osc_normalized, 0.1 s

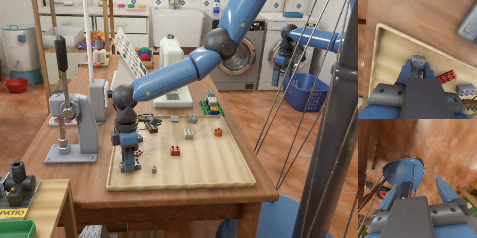R 253 -222 881, 0 0 -100, 0 -100 0, 94. L 259 637 786, 0 0 -100, 92 -40 0, 34. Base. Camera -458 1115 1353, 65 -63 -43, -68 -73 4

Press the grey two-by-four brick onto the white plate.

[0.000, 0.000, 0.000, 0.000, 0.000, 0.000, -1.00, 0.000, 0.000, 0.000, 0.000, 0.000, 0.000, 0.58, 0.000, 0.000, 0.000]
